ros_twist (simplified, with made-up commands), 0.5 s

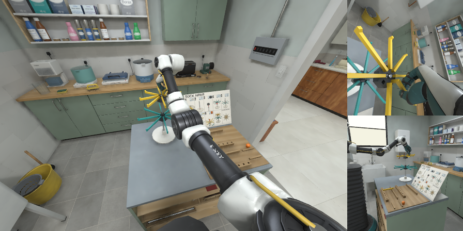R 725 -294 375, 27 -35 -89, 76 65 -3, 4, tips 16 36 125, 23 56 125, 7 54 125, -10 42 57, -22 42 51. Base. Camera 72 -41 692, 72 -34 -60, -43 -90 0

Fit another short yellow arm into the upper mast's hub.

twist: {linear: {x: 0.000, y: 0.000, z: -0.018}, angular: {x: -0.01, y: 0.00, z: 0.00}}
gripper: {position: 0.000}
thumb: {thumb_x: 0.000, thumb_y: 0.000, thumb_z: 0.000}
index: {index_x: 0.000, index_y: 0.000, index_z: 0.000}
middle: {middle_x: 0.000, middle_y: 0.000, middle_z: 0.000}
ring: {ring_x: 0.000, ring_y: 0.000, ring_z: 0.000}
little: {little_x: 0.000, little_y: 0.000, little_z: 0.000}
cmd_vel: {linear: {x: 0.000, y: 0.000}, angular: {z: 0.000}}
